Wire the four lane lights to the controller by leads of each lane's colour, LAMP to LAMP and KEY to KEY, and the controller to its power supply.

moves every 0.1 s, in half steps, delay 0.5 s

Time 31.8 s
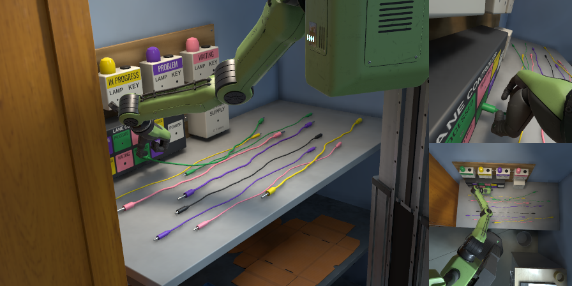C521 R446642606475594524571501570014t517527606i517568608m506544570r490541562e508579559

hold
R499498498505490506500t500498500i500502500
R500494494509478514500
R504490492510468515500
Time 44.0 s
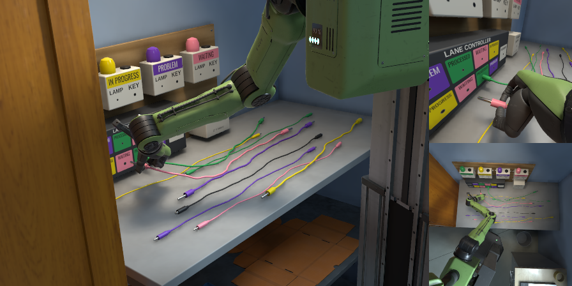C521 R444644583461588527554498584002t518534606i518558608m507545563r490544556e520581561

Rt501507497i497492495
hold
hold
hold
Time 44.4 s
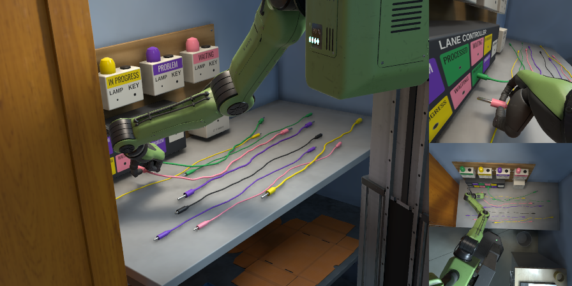C521 R443648586474591531569496572002t518534606i519558608m507545563r490544556e507583551

R494498505500502500500
R489498509498504501500
R486498512
R488500510498502501500
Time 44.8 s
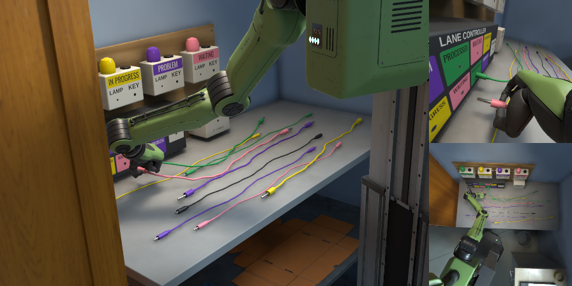C521 R443649587477593531572495569002t517534606i519558608m507545563r490544555e505583550

R488500510498502501500
R489498512498504501500
R489498512498504501500
R489498509498502501500
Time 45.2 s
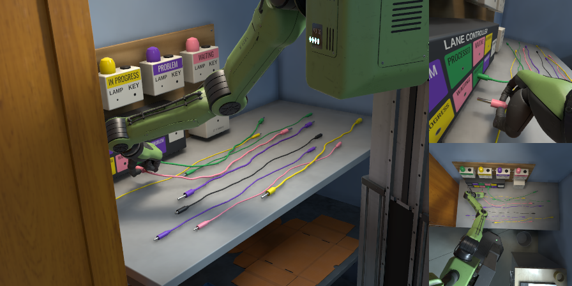C521 R441649588478593530573495568002t517534606i519558608m507545563r490544555e503582549

R491498508498502501500
R492498506
R494500505
R497500505
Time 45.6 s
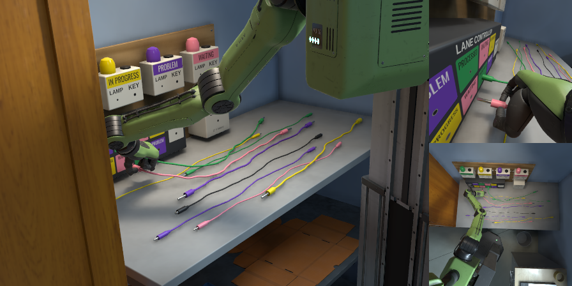C521 R439648590477593530574497567002t517534606i519558608m507545563r490544555e499581548

R495500504500500500500
R495500504500500503500
R495500504t503507497r500500501
R495498504
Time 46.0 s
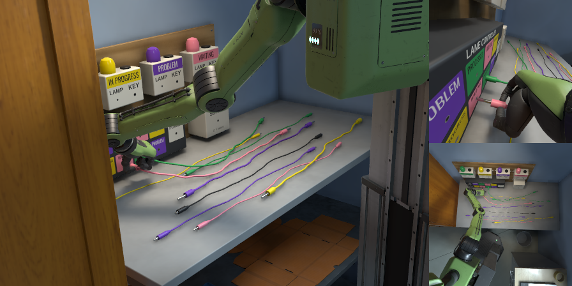C521 R437648592477593529575498566002t517534606i519558608m507545563r490544555e496579547

hold
hold
hold
hold
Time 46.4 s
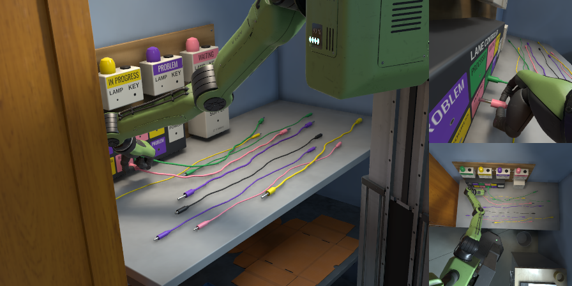C521 R436648593476593528575499566002t517534606i519558608m507545563r490544555e495578547

R498500501500500500500t502510495i502490494
R495502504500498503500t502515492i502486491m500500501r500499500
R492502506t503519489i503482488
R489500509498500504500t502514493i501486491m500500499r500500499
R486498512i501486492m500500499
R486498512497500503500t504515492i503485491
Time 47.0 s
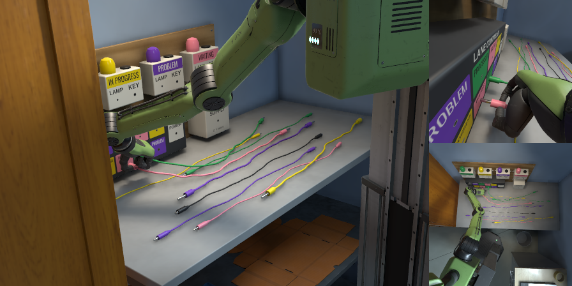C521 R435648593475593528575500566003t518534606i519558608m507545563r490544556e495578547

Rt505518490i504483489
Rt505520488i505481487
R495498504t505522486i505479485r500500501
Rt505523485i505478484
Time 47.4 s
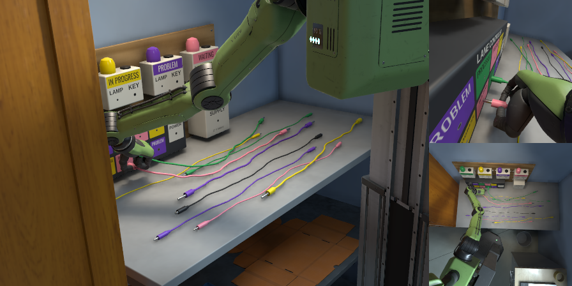C521 R434649594473592527575502566002t517534606i519558608m507545563r490543556e494578547

Rt505523486
R492498506500500503500
R489498509
R486498512498500504500
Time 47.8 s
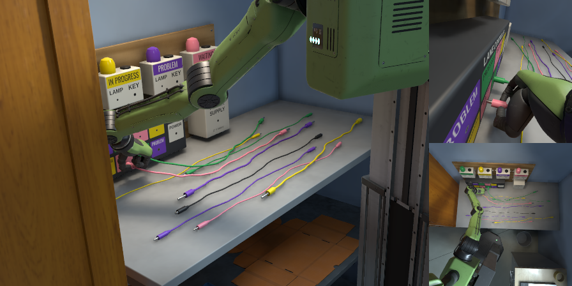C521 R433649595473593526575503567001t517535605i518557607m507545562r490543555e492576546

R485498513
R483498514497500503500
R483500514497500503500
R486498512497500503500
R488498510497500503500
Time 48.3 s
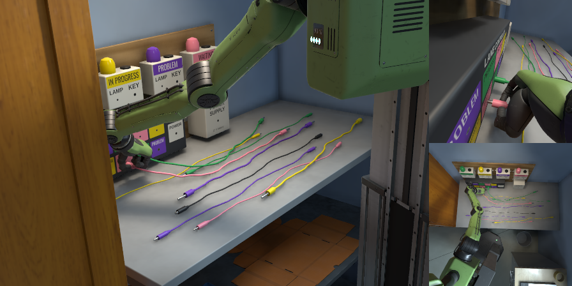C521 R433649596472592526575504567001t516535605i519558607m507545562r490543556e492576546

R488498510
R486498512
hold
hold
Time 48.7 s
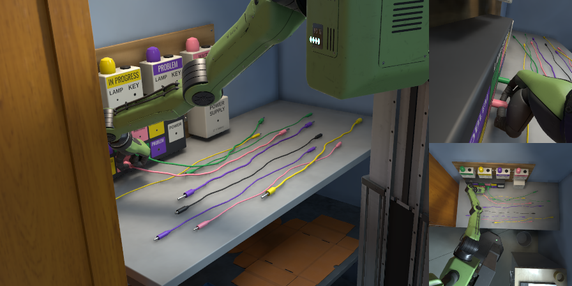C521 R431649597470592525575506566001t516535605i519558607m507545562r490543556e490575546

R489498512497498503500
hold
hold
R494500505502500499500t504517490i504482489
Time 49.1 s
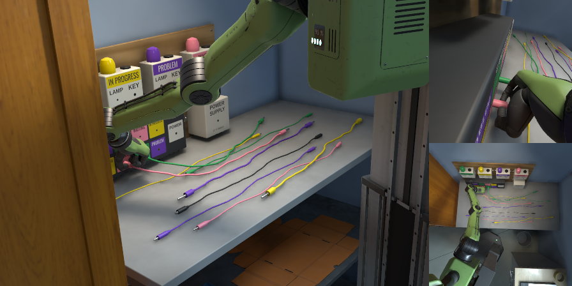C521 R430649597470592524575507566001t515535605i518558607m507545562r490543556e488574545

R498500501503500497500t501506497i501493497
R498500501t500499500i500500501
R498498501t500498500i500501500
R502492499503500497500t500496500i500502499
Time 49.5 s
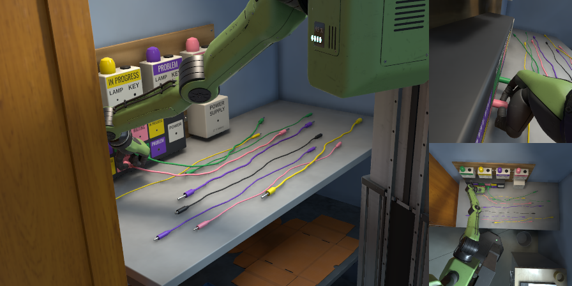C521 R430649597469592524575508566001t515535605i518558607m507545562r490543556e488572545

R506486495505500496500t500496500i500503499
R512480490507502496500t501492500i499508499m500499505r500498504
R517478486509502495500t501495501i499507500m500498507r500497506
R521476482509500495500t502497501i499504500m500498508r500497507
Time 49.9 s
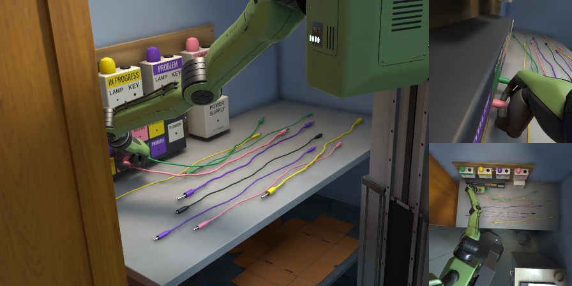C521 R430648597470592525575507566002t515535605i518559608m507545562r490543556e489574546

R523478481510500497500m500500506r500499506
R523480481509500498500m500500505r500500504
R518484485506500498500
R511490491503500497500r500500501
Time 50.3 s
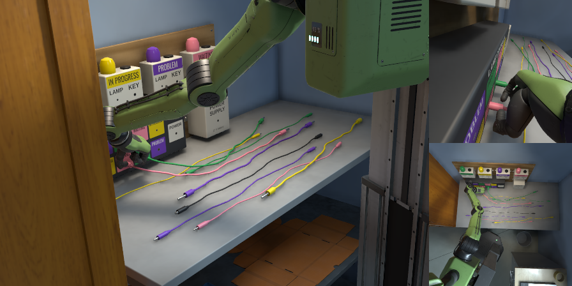C521 R432645596472592529575502566012t515528605i518565607m507544565r490542558e492575547

Rr500500501
hold
hold
R512490505507492499500
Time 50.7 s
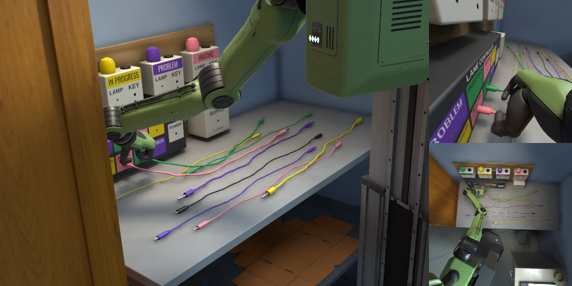C521 R437641592474590535575497566013t517526606i517567607m507543573r490540565e500578551

R526476509513484500500
R536466512516476497500
R540462511519472495500
R543462508519468492500
R542462507518466490500
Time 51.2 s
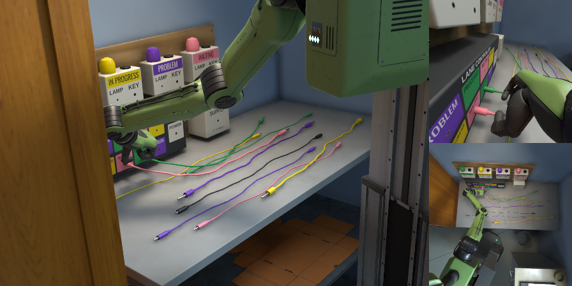C521 R438640592475590535575495566013t517526606i517567607m507543574r490540566e501579552

R535468504515470490500
R528476502512476493500
R514488501506486495500
R503496500503496497500
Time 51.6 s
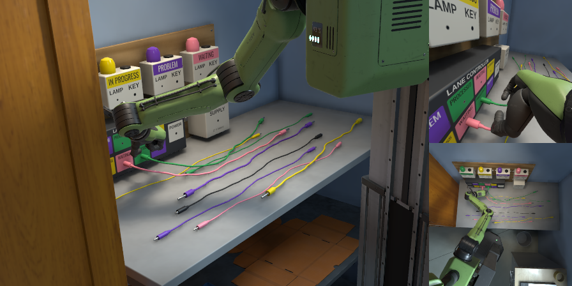C521 R444633594470586541564486576013t517526606i517567607m507543574r490540566e513577561

R499500498
hold
B500500499
B500500489
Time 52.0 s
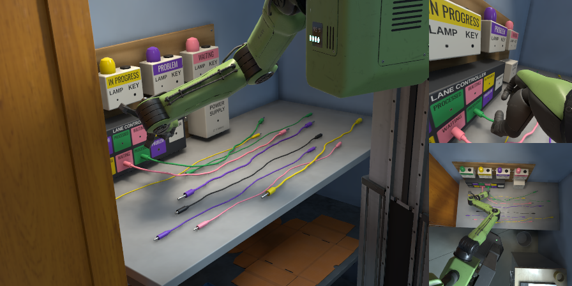C521 R452626596466584543545474586013t517526606i517567607m507543574r490540566e523569572

B500500471
R501500502 B500500455
R503502503 B500500450
B500500457
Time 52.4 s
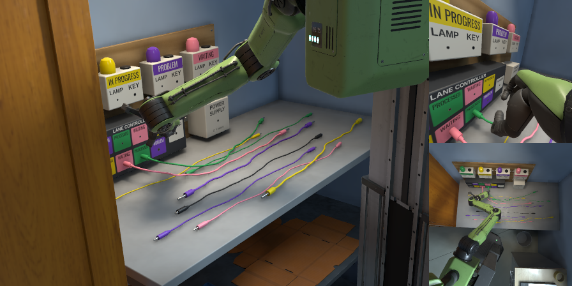C521 R452626596467584543543473586013t517526606i517567607m507543574r490540566e524568573

R502500499 B500500474
R499498496
R496498495
hold
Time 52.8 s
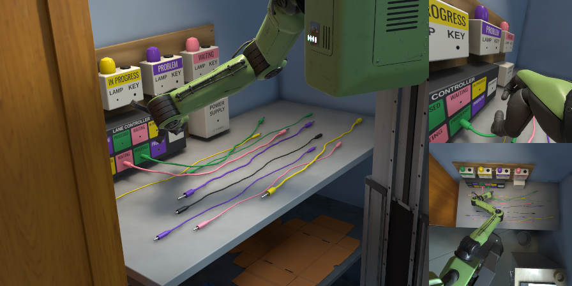C521 R461626604470584545549473583013t517526606i517567607m507543574r490540566e531568576

hold
hold
hold
hold
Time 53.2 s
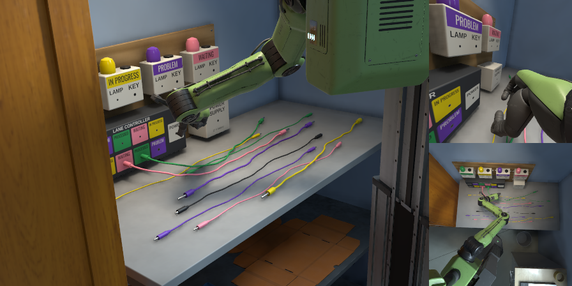C521 R474626613474584548556473578013t517526606i517567607m507543574r490540566e540568580

R499500498500500500500
R500510500e500510500
R500524500e500524500
R500532500e500534500
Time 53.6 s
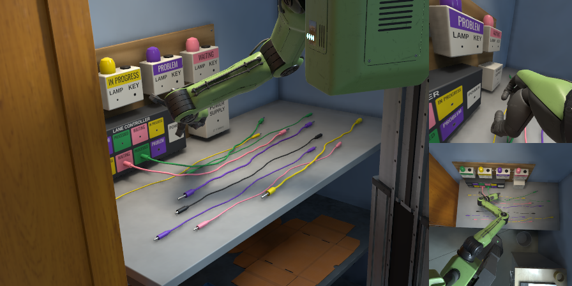C521 R473626613474584548556473579013t517526606i517567607m507543574r490540566e540568580

R499528498e500530500
R499514498e500516500
hold
hold
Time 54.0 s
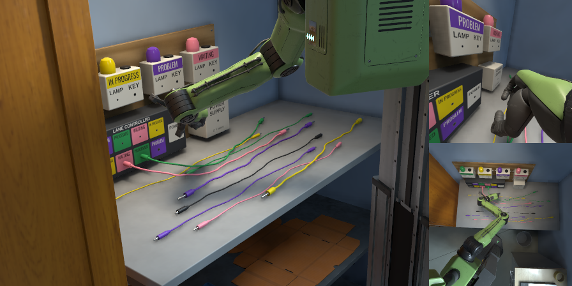C521 R473627613474584548556473579013t517526606i517567607m507543574r490540566e540569580

hold
hold
R503506503499486498500
R505512503500472497500
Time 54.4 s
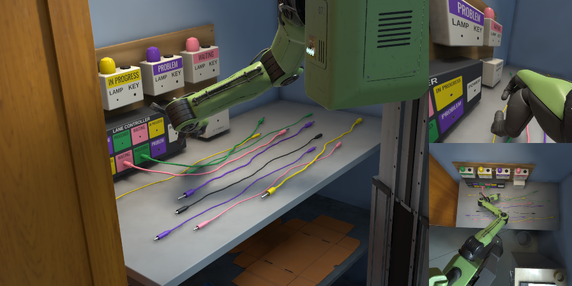C521 R473632613474584548556473579013t517526606i517567607m507543574r490540566e540575580

R508514504499462496500
R507516502495456494500
R504520502494450492500
R504520502491446489500
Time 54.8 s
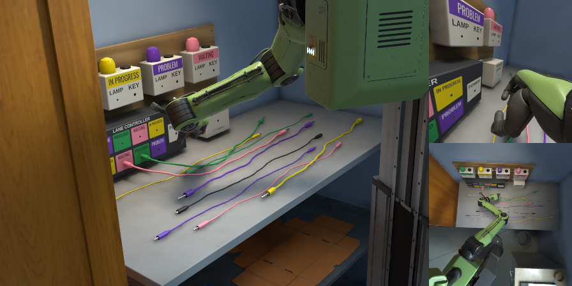C521 R473632613474584548556473579013t517526606i517567607m507543574r490540566e540574580

R506522500490444485500
R507524499487446482500
R507526496484448477500
R506528495482448473500
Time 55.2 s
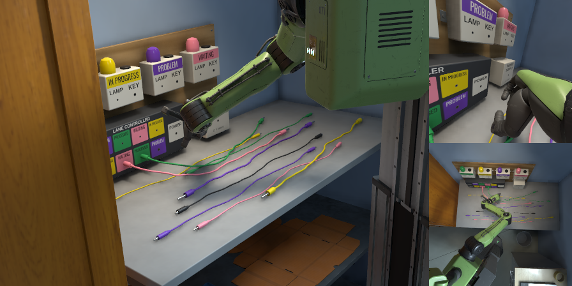C521 R474634613466585540537473589013t517526606i517567607m507543574r490540566e545566585

R506532495483452470500
R507532496482454473500
R506526500481458477500
R504520502480460483500
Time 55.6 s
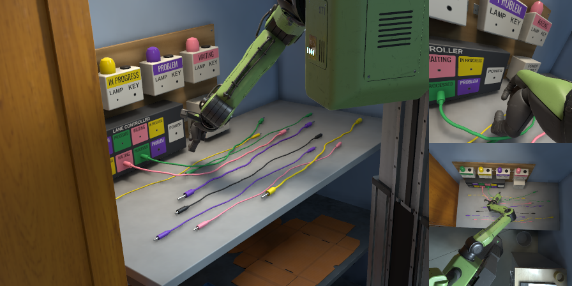C521 R475639613463591517493479597013t517526606i517567607m507543574r490540566e543548592

R503512500480466488500
R503508500479470494500
R503504500483472499500
R506504498487474500500
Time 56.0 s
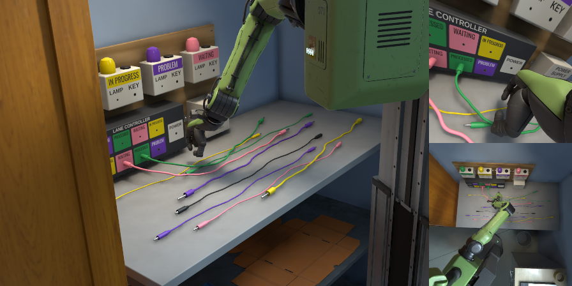C521 R477646611480598495456496589013t517526606i517567607m507543574r490540566e534537594

R506504498490478503500
R506502498494482505500
R503502497498488504500
hold
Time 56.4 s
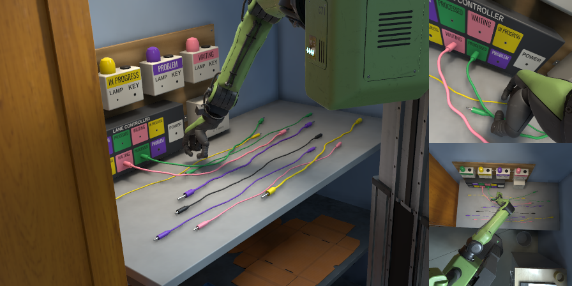C521 R478649611493597477434513574013t517526606i517567607m507543574r490540566e534537594

hold
hold
R494502492503504500500t500501500
R487504485508506501500t501507498i501494498m500500499r500500499
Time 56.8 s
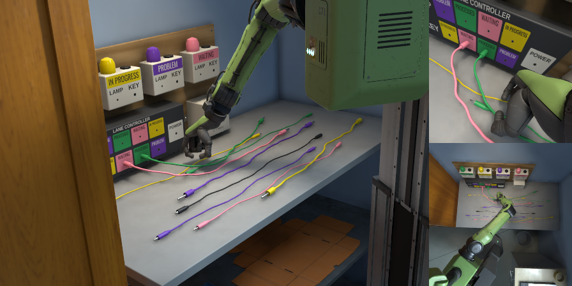C521 R479650610496595469422517561013t517526606i517567607m507543574r490540566e539541594

R483502480511508501500t500503500i500497500m500500501r500499500
R485502479513508503500t501506498i501495498m500501500r500500499
R488500479513508503500t501513495i502488495m500500498r500500497
R490498479513508503500t500499500i500499500m499500500r500501500
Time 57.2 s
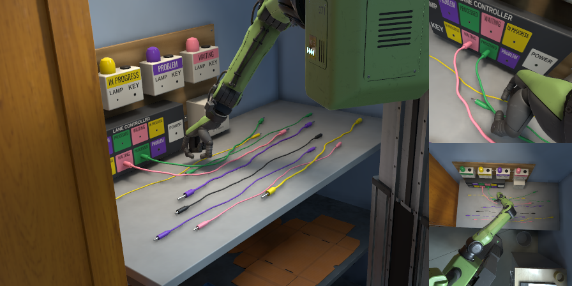C521 R480650610496595469421516559013t517526606i517567607m507543574r490540566e539541594

R491498484510506502500t500506498i501493498m500500499r500500499
R495502488507504505500t499493503i498507504m500500502r500500502
R498510494505502506500t500496502
R500518497502500506500i499506503
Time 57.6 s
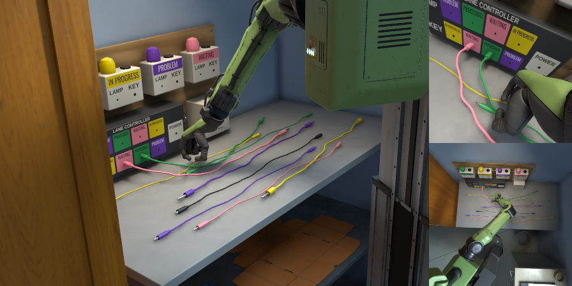C521 R476651607493597476424510564007t517531606i518563607m507543574r490540566e539541594

R502522499498498507500
R502522499498498507500
R500520497495500507500
R500516497494500505500
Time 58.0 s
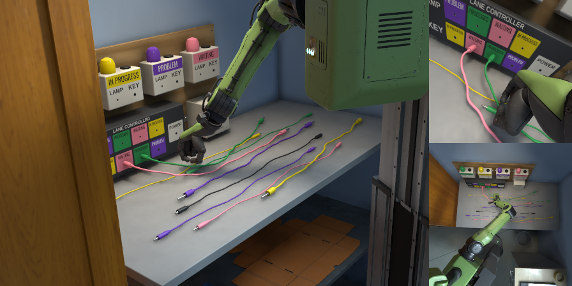C521 R474651604490598484427504568000t518537604i519557605m506543573r490540565e540543594

R506510492494500502500
R514504486494500500500
R511502488496500498500
R506502495
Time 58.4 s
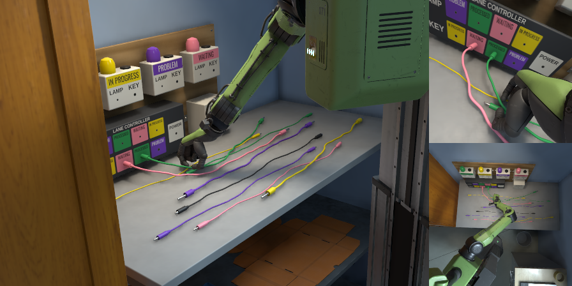C521 R475655603486598484426501568006t518531606i518563608m506543574r490540566e547552592

R502504499
R502506499
hold
R500502500
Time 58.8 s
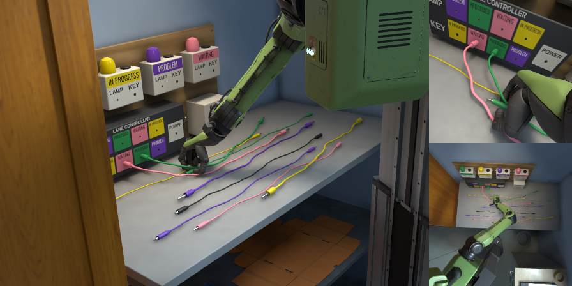C521 R475657602484597480426502568006t518531606i518563608m506543574r490540566e549555590

R500502500500500500500
hold
Ri500499500m499501500
hold
